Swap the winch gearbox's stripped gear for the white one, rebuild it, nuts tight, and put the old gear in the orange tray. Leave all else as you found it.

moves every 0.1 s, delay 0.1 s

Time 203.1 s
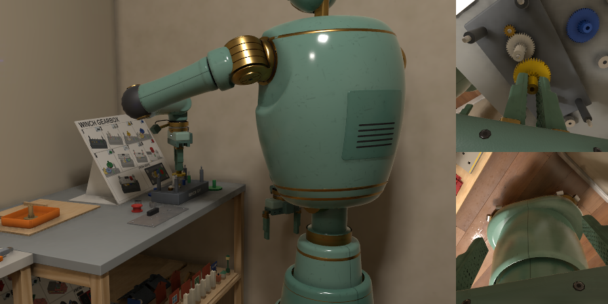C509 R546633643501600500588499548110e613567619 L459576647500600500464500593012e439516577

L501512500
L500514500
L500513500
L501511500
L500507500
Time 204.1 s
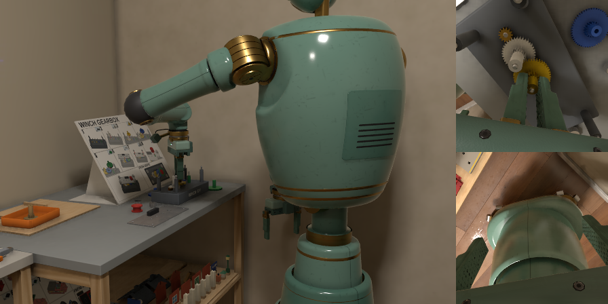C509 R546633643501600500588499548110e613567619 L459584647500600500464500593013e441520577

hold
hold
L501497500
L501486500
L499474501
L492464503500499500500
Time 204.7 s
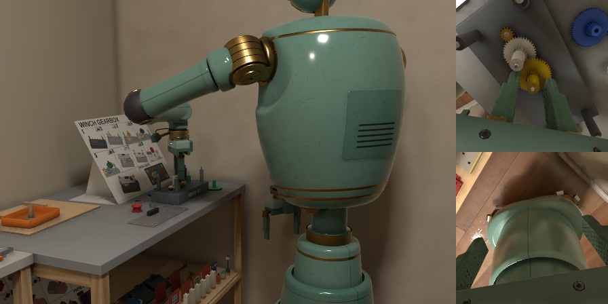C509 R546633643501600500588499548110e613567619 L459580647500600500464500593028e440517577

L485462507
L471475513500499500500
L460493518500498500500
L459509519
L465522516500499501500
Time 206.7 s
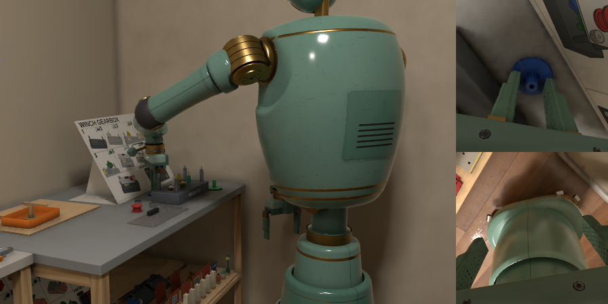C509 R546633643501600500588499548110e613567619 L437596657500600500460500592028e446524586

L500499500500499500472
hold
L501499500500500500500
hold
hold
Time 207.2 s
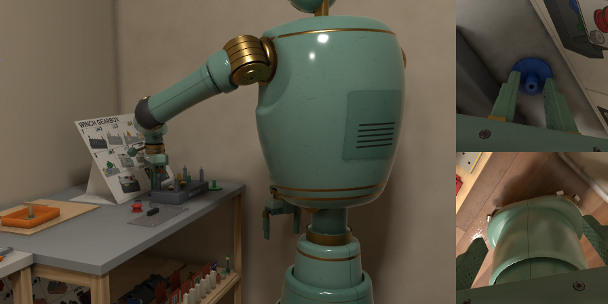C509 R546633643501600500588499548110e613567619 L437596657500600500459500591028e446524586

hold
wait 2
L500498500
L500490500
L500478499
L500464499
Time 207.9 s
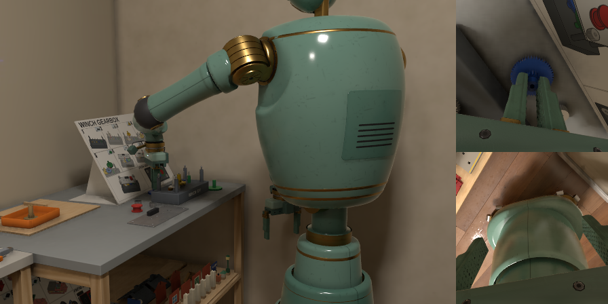C509 R546633643501600500588499548110e613567619 L437591657500600501459499591012e445522585

L501453500499501500500
L500447500
L503447500500501499500
L514458498500502499500e491478498
L527474497
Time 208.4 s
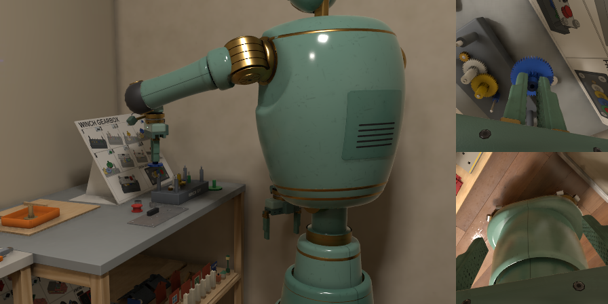C509 R546633643501600500588499548110e613567619 L438568657500600501461499592012e440513584

L540496496499501500500
L546512496499501499500
L543518496499501499500
L534516497
L519509498500501500500
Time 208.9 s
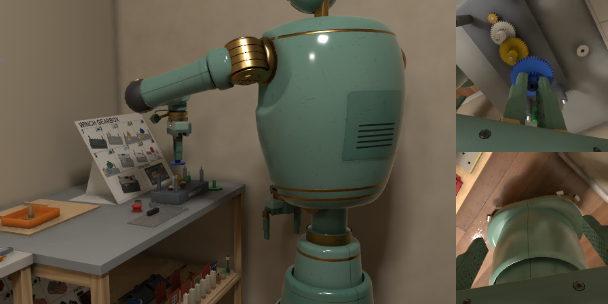C509 R546633643501600500588499548110e613568619 L459569655500600500463500593012e440512584

L506503499
hold
L500500500
L501501500
L501505500
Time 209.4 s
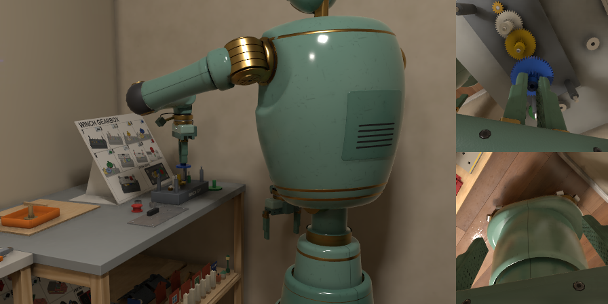C509 R546633643501600500588499548110e613568619 L462571655500600500463500593012e441514585

L500510500
L500510500
L500507500
L501505500
L500505500
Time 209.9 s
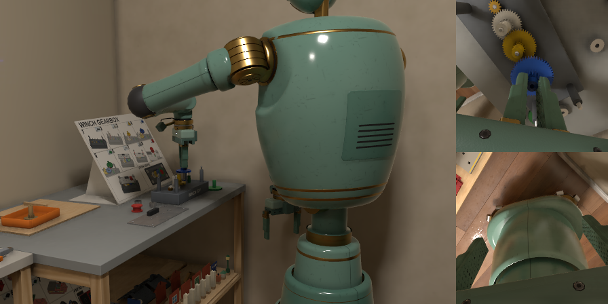C509 R546633643501600500588499548110e613568619 L462575655500600500463500593012e442516585

hold
hold
hold
L500508500
L500516500
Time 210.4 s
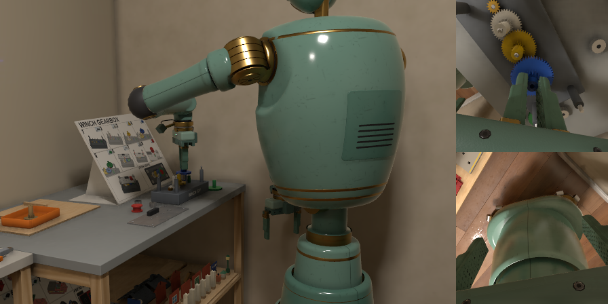C509 R546633643501600500588499548110e613568619 L462578655500600500464500593012e442517585

L500514500
L500508500
hold
L500501500
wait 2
L500501500500500500516
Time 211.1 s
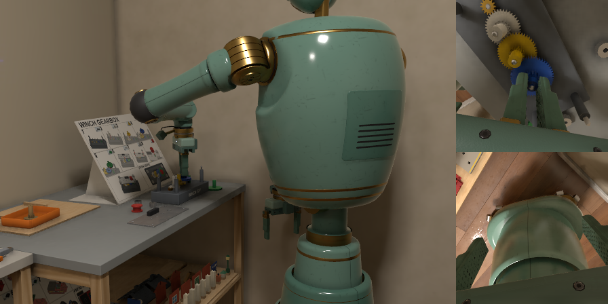C509 R546633643501600500588499548110e613568619 L462582655500600500464500593012e443519585

hold
hold
hold
L501491499
L501477500
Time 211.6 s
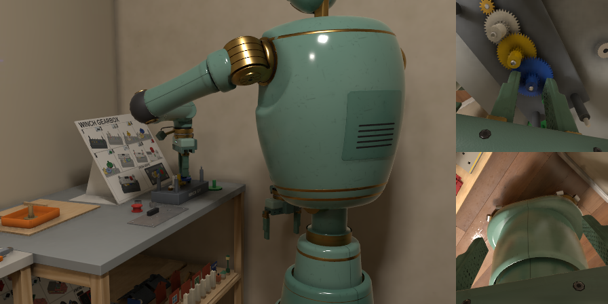C509 R546633643501600500588499548110e613568619 L462582655500600500464500593028e443520585

L507469507500499500500
L519470517
L531479527500498500500
L537489534
L540497537500499500500
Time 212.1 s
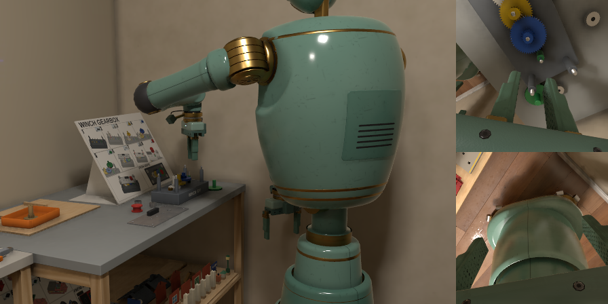C509 R546633643501600501588499548110e613568619 L474569666500600500461500592028e447513598

L541501537500498499500
L533514529
L519534517501498500500
L508545507
L502543502501499500500
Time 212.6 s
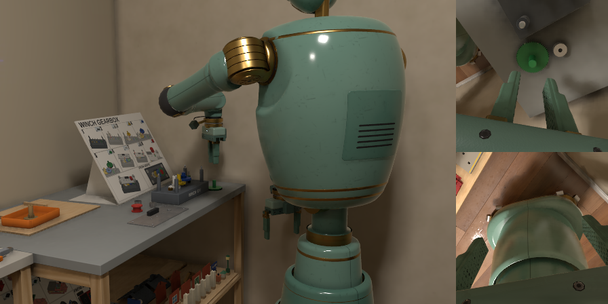C509 R546633643501600500588499548110e613568619 L487578678500600499459501591028e459517611

L500530500
L500514499
hold
hold
hold
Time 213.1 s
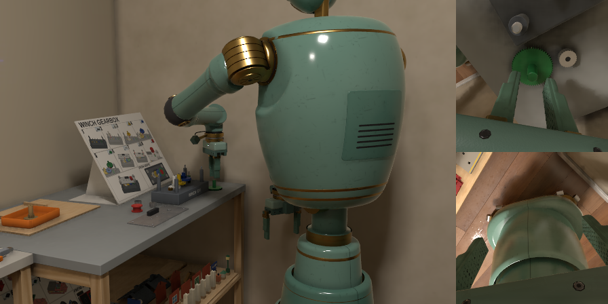C509 R546633643501600500588499548110e613568619 L488589679500600500458500591028e463524611

L499509500
L499518500
L500517499
L500510499
L500504500
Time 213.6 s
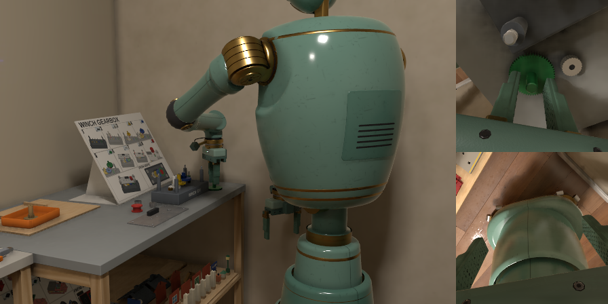C509 R546633643501600500588499548110e613568619 L487595679500600500458500591028e465526611

hold
hold
L500499500500500500472
hold
hold
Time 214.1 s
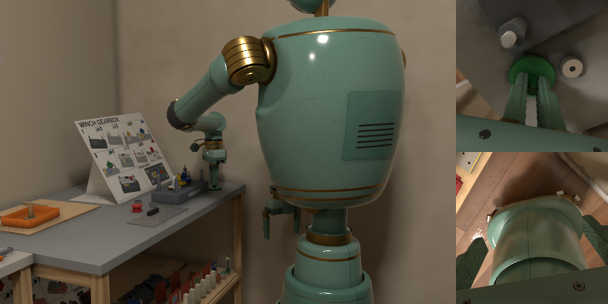C509 R546633643501600500588499548110e613568619 L487595679500600500458500591012e465527611

hold
L501498499
L501490499
L500479500
L500464500
L500453500500501500500
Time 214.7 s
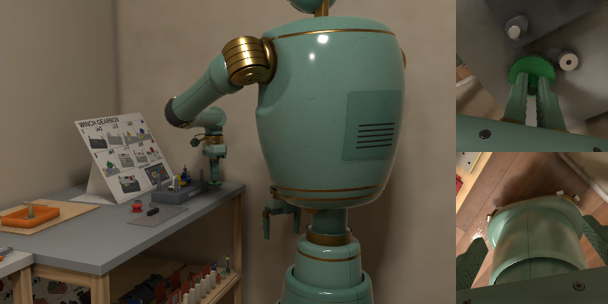C509 R546633643501600500588499548110e613568619 L488587679500600500458500591011e462523611

L500447500500502500500
L498448498499502500500
L487462490499502500500
L473479481499502500500
L463497474
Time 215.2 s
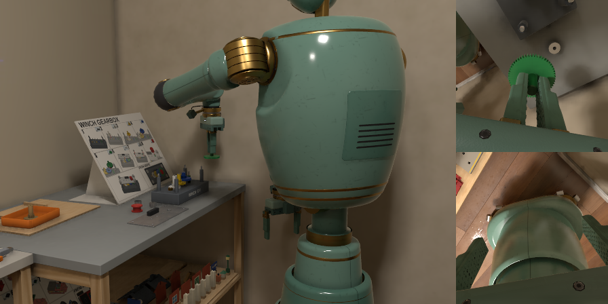C509 R546633643501600500588499548110e613568619 L482565675500600501462499592011e453512607

L460510472499501500500
L465515474499502500500
L473514480
L485508489
hold
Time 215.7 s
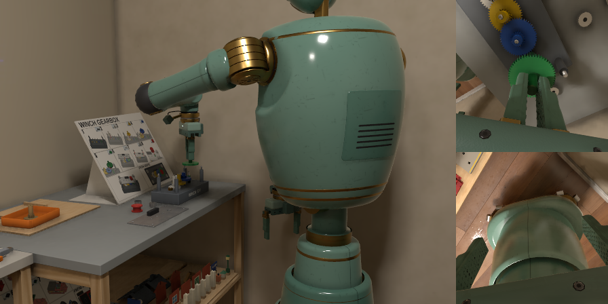C509 R546633643501600500588499548110e613568619 L466571663500600500463500593011e445514594

hold
hold
L500508499
L500516499
L500514499
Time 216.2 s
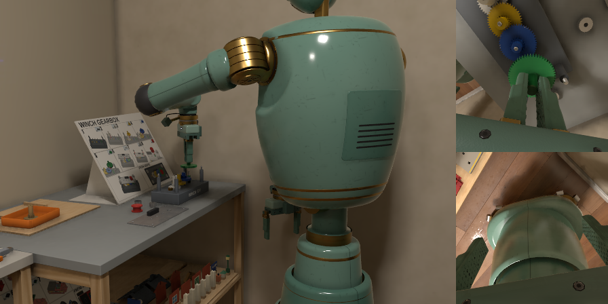C509 R546633643501600500588499548110e613568619 L466573663500600499463500593011e445515593

L501508500
L501506500
L500505500
hold
hold
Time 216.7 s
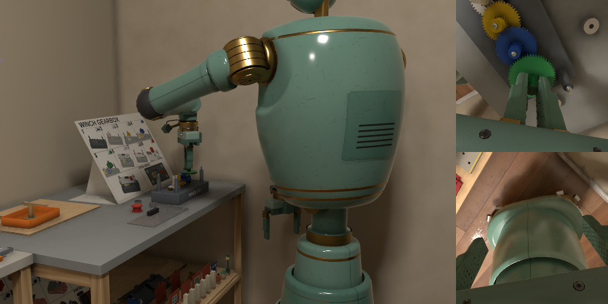C509 R546633643501600500588499548110e613568619 L466578663500600500463500593011e446518593

hold
L500502499
L500504499
L500505500
L500505500
hold
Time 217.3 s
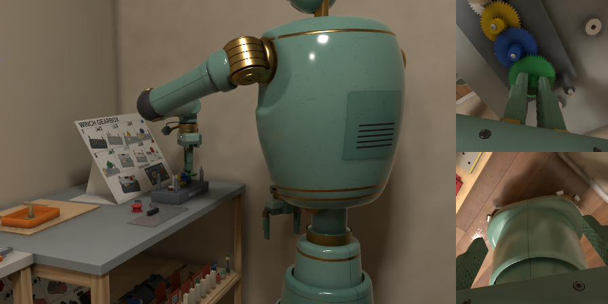C509 R546633643501600500588499548110e613568619 L466579663500600500463500593011e447519593

hold
L500501500500500500517
hold
hold
hold
L501497499
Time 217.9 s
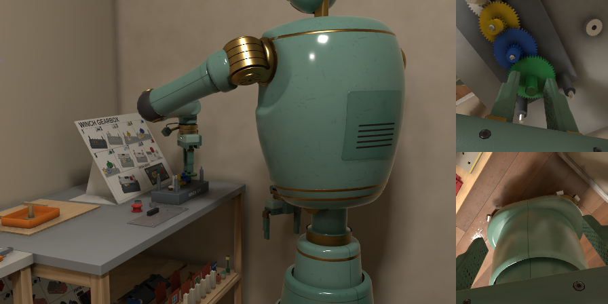C509 R546633643501600500588499548110e613568619 L466580663500600500463500593028e447519593

L500487497
L498476493501498500500
L493477478500494500500
L488484462500490500500
L485491453500489500500
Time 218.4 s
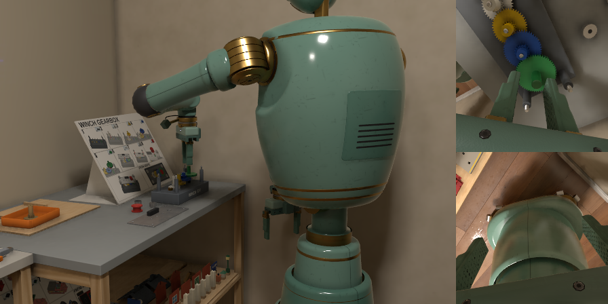C509 R546633643501600500588499548110e613568619 L464572659500600501460499591028e443515589

L485494450499488499500
L485496450499488499500
L485496451499488500500
L484497450499488500500
L484496450499488499500
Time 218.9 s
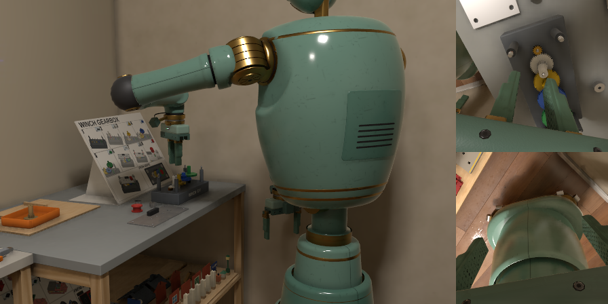C509 R546633643501600500588499548110e613568619 L456569633499600501441499581028e435509563

L485496450499488499500
L485496451499488500500
L485497451499488500500
L485500452499488500500
L488514462500489500500
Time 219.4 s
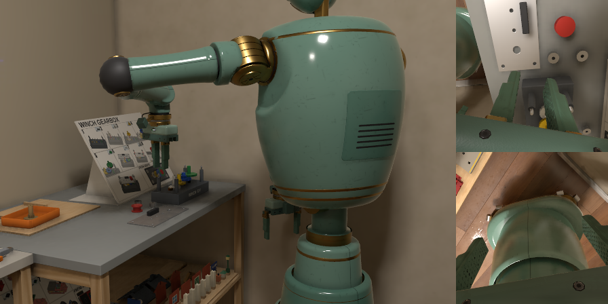C509 R546633643501600500588499548110e613568619 L448567606500600501424499565028e436497536

L492530475500489499500
L495542488499488499500
L498547496499488500500
L500542499500490501500
L501532500501493501500
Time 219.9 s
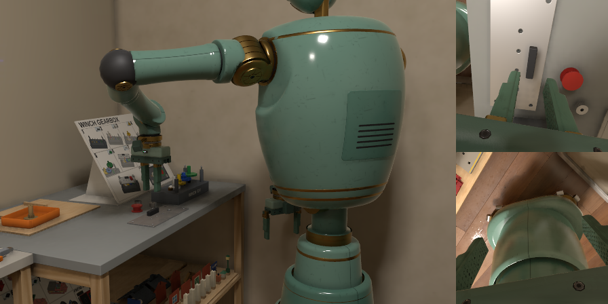C509 R546633643501600500588499548110e613568619 L444587594500600499411501545028e438498531

L501518500500496500500
hold
hold
hold
L501508500
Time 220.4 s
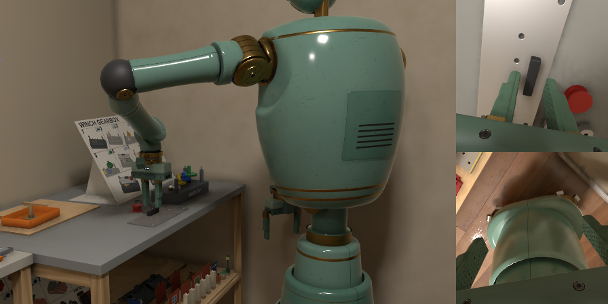C509 R546633643501600500588499548110e613568619 L444593594500600500409500541028e438500533

L501515501
L501513501
L500508500
hold
hold
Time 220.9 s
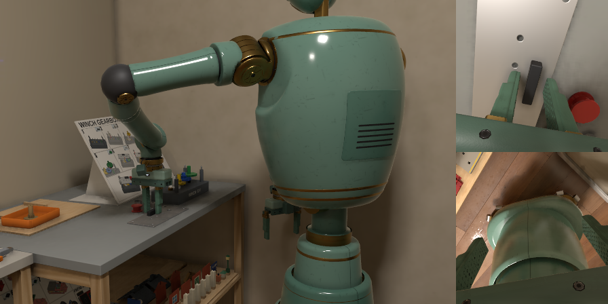C509 R546633643501600500588499548110e613568619 L444599595500600500409500541028e437503535

hold
L500500500501500500471
hold
hold
hold
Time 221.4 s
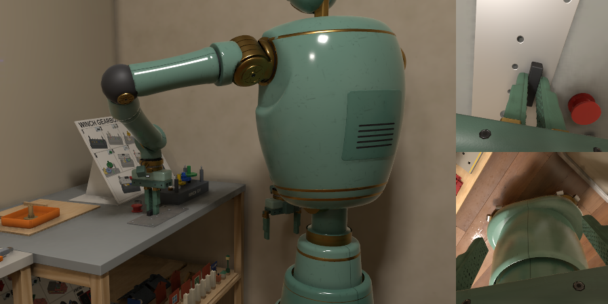C509 R546633643501600500588499548110e613568619 L444599595500600500409500541011e437503534

L501494500
L501484500
L500470500
L500456500
L500448500499500500500
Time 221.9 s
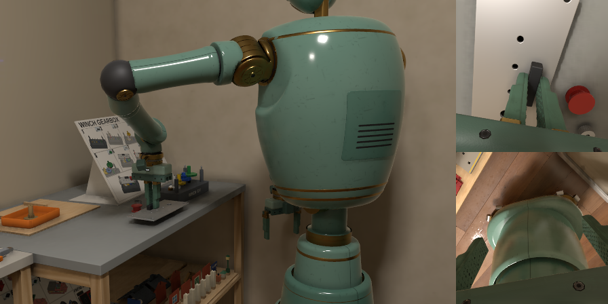C509 R546633643501600500588499548110e613568619 L444592595500600501409500541011e438500532

L501446500
L502451506
L503458516
L505473530
L508492543500501500500
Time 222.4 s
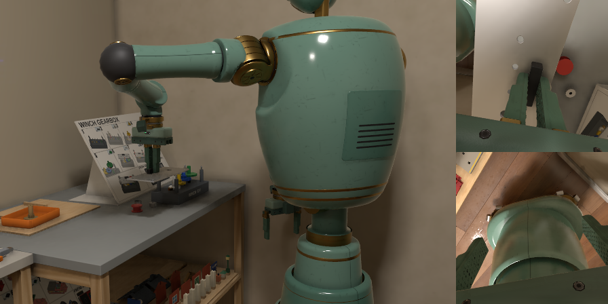C509 R546633643501600501588499548110e613568619 L445566597500600500409500541011e439492528

L510505551e489528550
L510508553
L510507553
L511508552
L510508552
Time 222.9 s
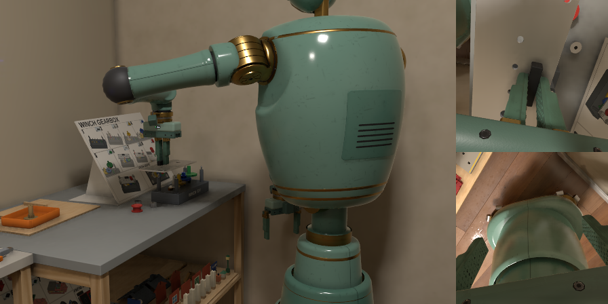C509 R546633643501600501588499548110e613567619 L450567626500600500409500541011e434508559

L510508552
L509507548
L509506540
L506503527
L502501512
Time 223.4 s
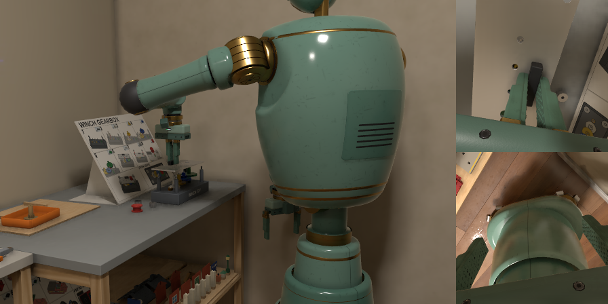C509 R546633643501600500588499548110e613567619 L454571650500600499409500541011e439513579

hold
hold
hold
L501502499
L501505499
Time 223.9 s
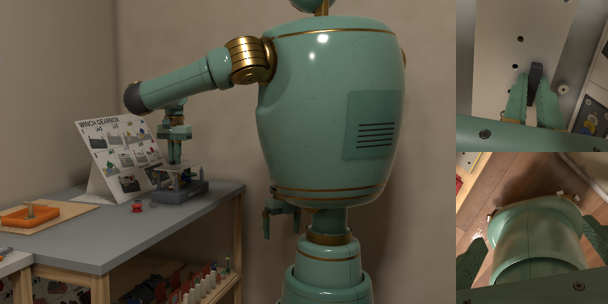C509 R546633643501600500588499548110e613567619 L455572653500600500409500542011e440514581

L500506499
L500506499
L500505500
L501504500
L501502500
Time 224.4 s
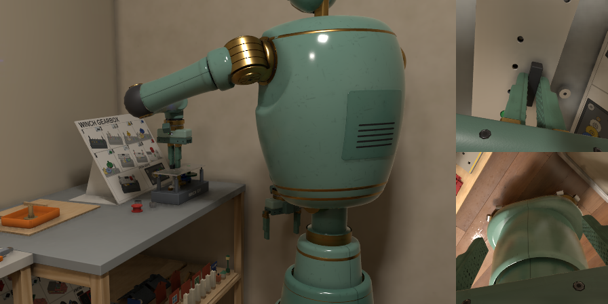C509 R546633643501600500588499548110e613567619 L455575653500600500409500541011e440515581

hold
hold
L500501499
L500504499
L500504500
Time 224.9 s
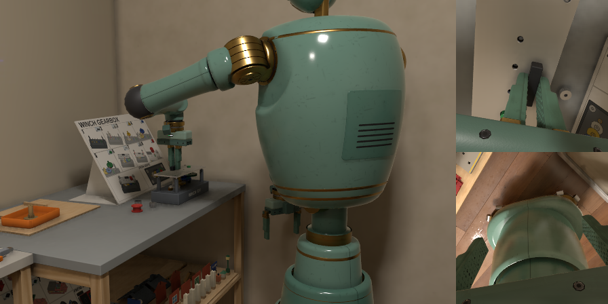C509 R546633643501600500588499548110e613567619 L455577652500600500409500541011e441516581

L501503500
hold
hold
hold
L500500499500500500517
hold
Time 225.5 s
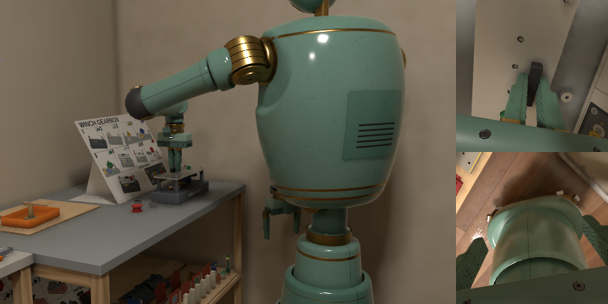C509 R546633643501600500588499548110e613567619 L455578653500600500409500541011e441517581

hold
hold
L500492500500500500506
L499479499
L496473488
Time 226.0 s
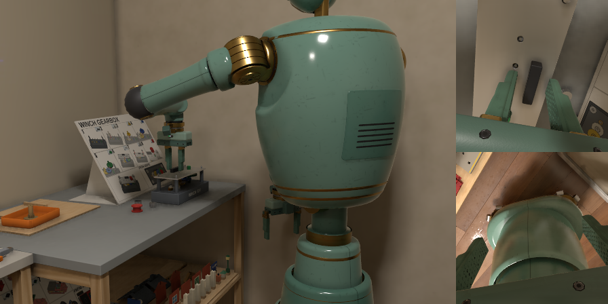C509 R546633643501600500588499548110e613567619 L455574652500600500409500541034e440515581

L489477471
L484485458
L481492452
L481496451
L481497451
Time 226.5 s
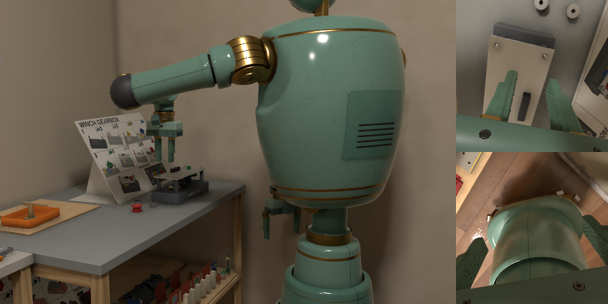C509 R546633643501600500588499548110e613567619 L448567634500600501409499541034e435509565

L483507457
L487524468
L492539481
L497548492
L500547498
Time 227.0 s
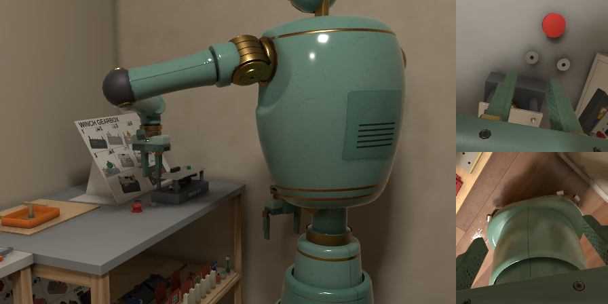C509 R546633643501600500588499548110e613567619 L441579617500600500409500541034e435506546

L501539500
L501526500
L500512500
hold
hold
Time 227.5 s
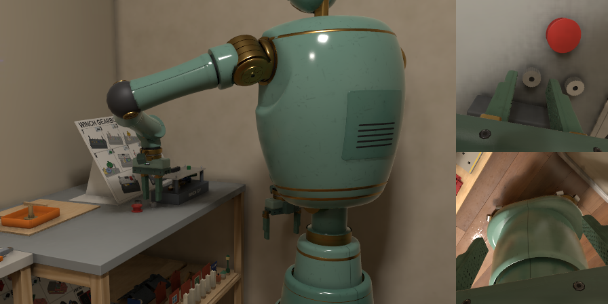C509 R546633643501600500588499548110e613567619 L441594617500600500409500541034e437513549

hold
L501507501
L501514501
L500513500
L500508500500500500465
hold
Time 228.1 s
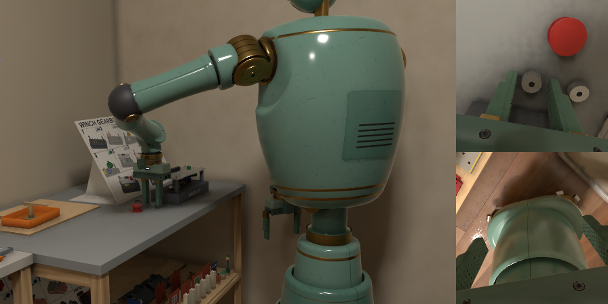C509 R546633643501600500588499548110e613567619 L441598617500600500409500541034e437515550

hold
hold
L500498499
L501491499
L501481500500497500500
L500472500500481500500
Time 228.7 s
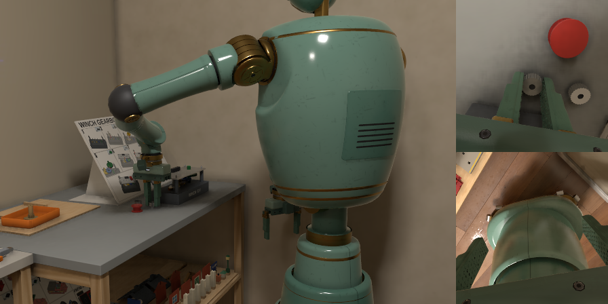C509 R546633643501600500588499548110e613567619 L441598617500600500409500541021e437515549

L500466500500463500500
L501464500500453500500
L501465500499449499500
L501465500500449499500
L502466501500449500500
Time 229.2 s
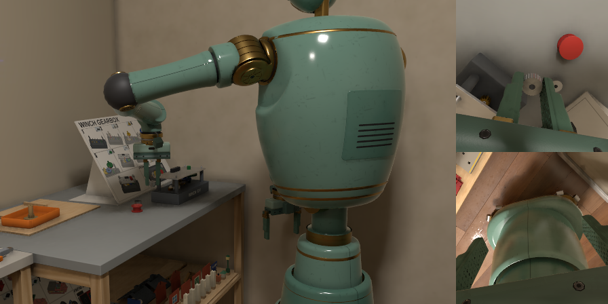C509 R546633643501600500588499548110e613567619 L441580617500600500403500476021e435507546

L511472506500448500500
L520481511499448499500
L526491515500449499500
L529499517500450500500e498503523
L529502516500452500500
